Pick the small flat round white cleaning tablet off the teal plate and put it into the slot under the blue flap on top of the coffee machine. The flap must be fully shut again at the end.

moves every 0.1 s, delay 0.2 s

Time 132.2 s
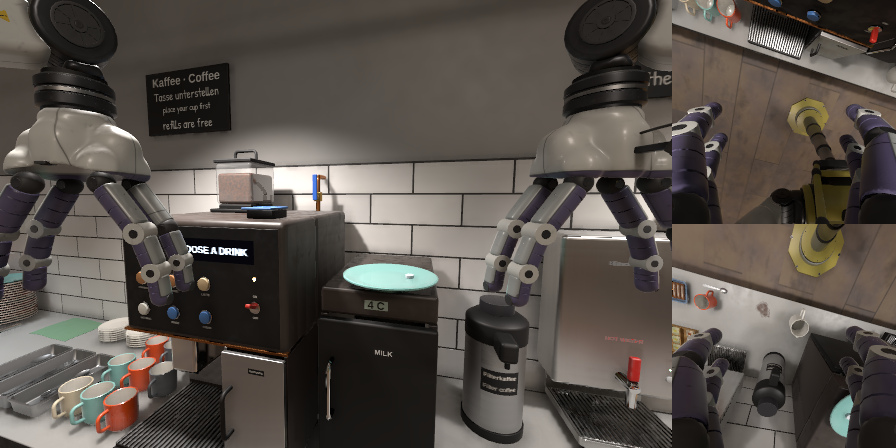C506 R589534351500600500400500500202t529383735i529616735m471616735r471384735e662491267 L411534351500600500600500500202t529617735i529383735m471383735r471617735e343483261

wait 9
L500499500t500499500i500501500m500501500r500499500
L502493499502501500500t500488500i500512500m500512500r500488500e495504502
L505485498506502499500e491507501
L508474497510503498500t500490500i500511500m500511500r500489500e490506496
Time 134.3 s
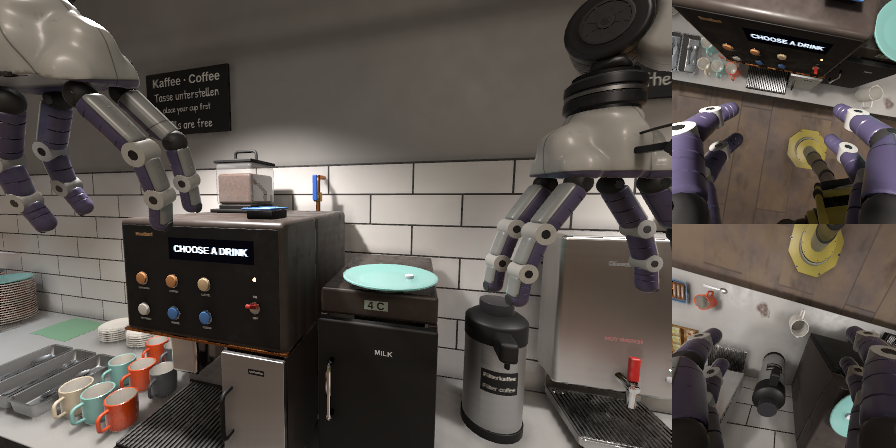C506 R589534351500600500400500500202t529383735i529616735m471616735r471384735e662491268 L422504352508592538599498486153t529593735i529414735m471414735r471586735e337485256

L528492540513505497500t500491500i500511500m500511500r500489500e504505516
L527499543511504497500t500490500i500512500m500512500r500488500e506504516
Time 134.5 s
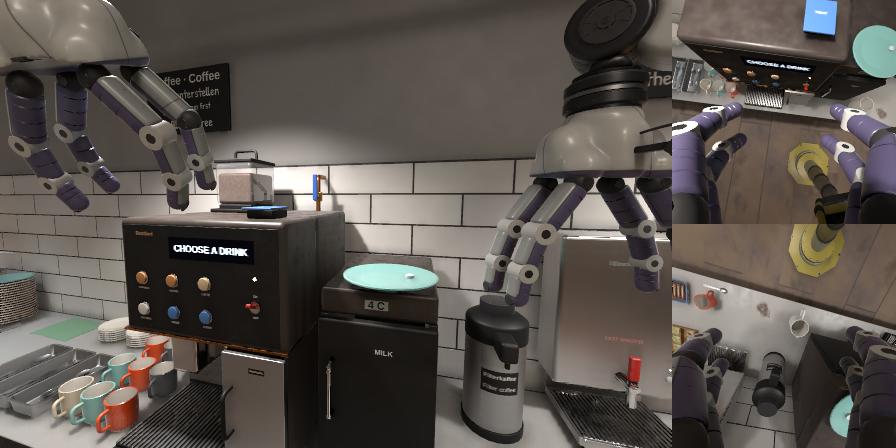C506 R589534351500600500400500500202t529383735i529616735m471616735r471384735e662490268 L428497357510587548598498482142t529588735i529421735m471421735r471579735e338486259

L527503545511503497500t500490500i500512500m500512500r500488500e507504517
L526505545511503497500t500490500i500512500m500512500r500488500e506505517
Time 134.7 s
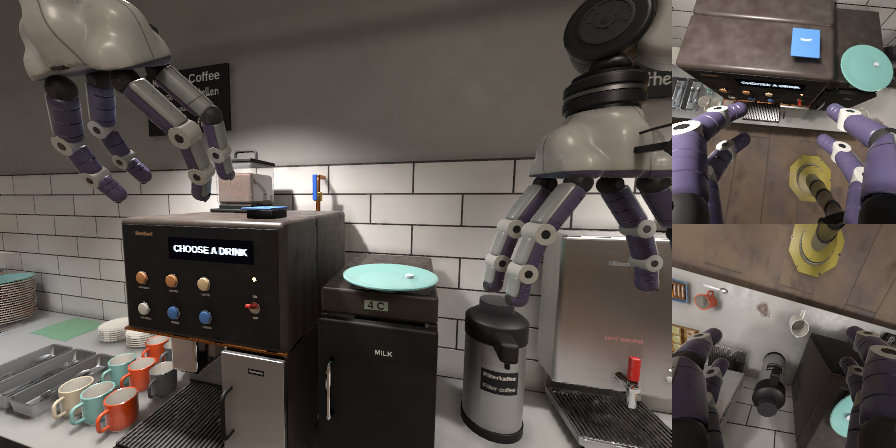C506 R589534351500600500400500500202t529383735i529616735m471616735r471384735e662490268 L434495366513582555598498479129t529582735i529428735m471428735r471572735e340486262

L525505545511504498500t500491500i500512500m500512500r500488500e506505517
L523504541510504498500t500489500i500512500m500512500r500488500e506505516
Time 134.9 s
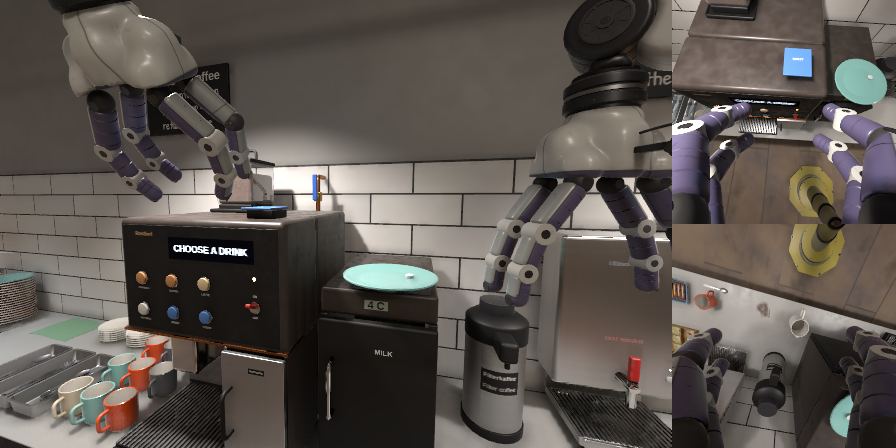C506 R589534351500600500400500500202t529383735i529616735m471616735r471384735e662490267 L440495376516578560597499477115t529575735i529435735m471435735r471565735e342486267

L520504535509503497500t500489500i500512493m500512493r500488493e504506513
L515503525507502498500t500488499i500512485m500512485r500488485
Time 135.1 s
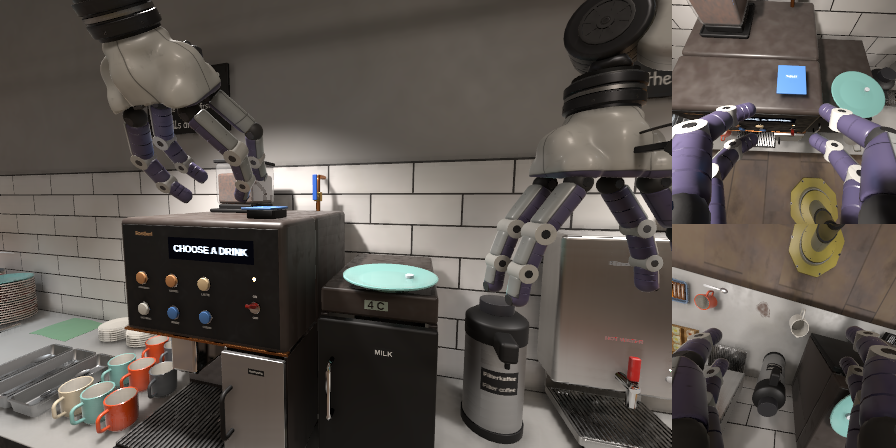C506 R589534351500600500400500500202t529383735i529616735m471616735r471384735e662490268 L446495386518574565597500474101t529569735i529442735m471442735r471558735e345487271

L509502516505501498500t500488499i500513477m500513477r500487477
L503501507504501499500t500488494i500511483m500511483r500489483
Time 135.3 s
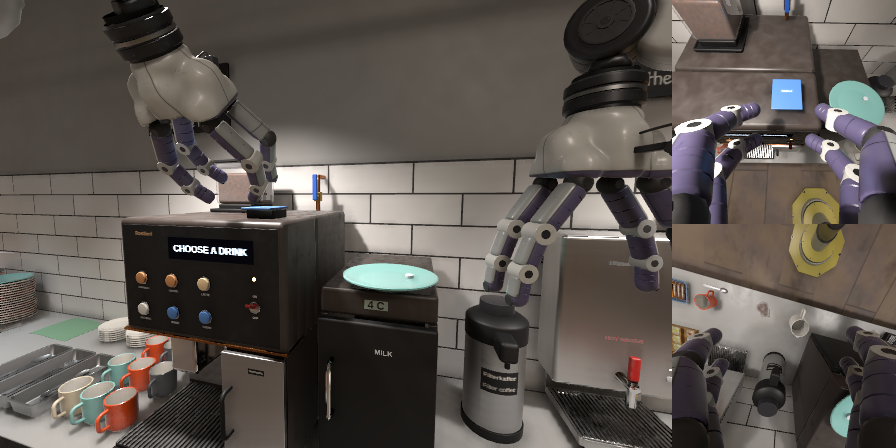C506 R589534351500600500400500500202t529383735i529616735m471616735r471384735e661490267 L450496394520571568596500472085t529562735i529451733m471451733r471549733e347487274

L500502502t500488488i500510491m500510491r500490491
Lt500489483i500510498m500510498r500490498
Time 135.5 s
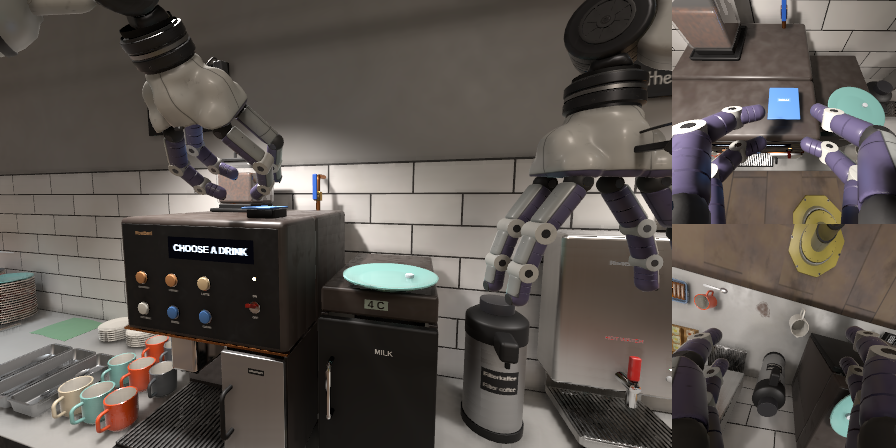C506 R589534351500600500400500500202t529383735i529616735m471616735r471384735e661490267 L452496398521568570596500472068t529554734i529460719m471460719r471540719e348487276

Lt500489483i500505500m500505500r500495500
Lt500490489i500504500m500504500r500496500
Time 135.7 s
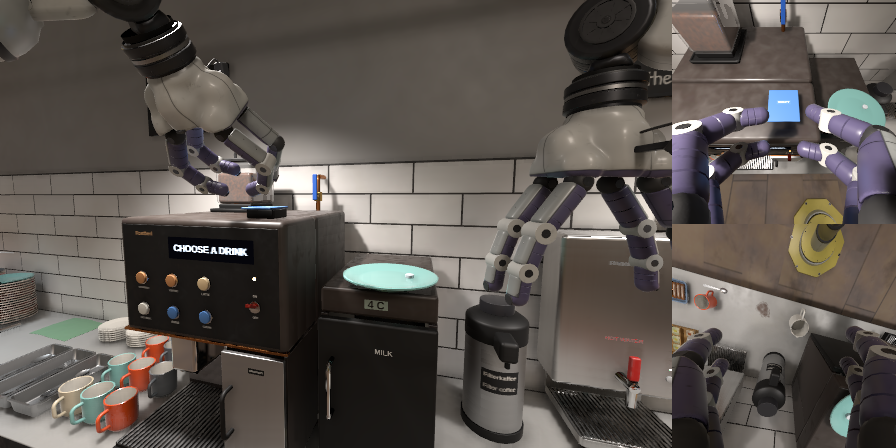C506 R589534351500600500400500500202t529383735i529616735m471616735r471384735e662490268 L453496398521567571596501471053t529545728i529467711m471467711r471533711e348488276

Lt500492494i500502500m500502500r500498500
L500500500t500492498
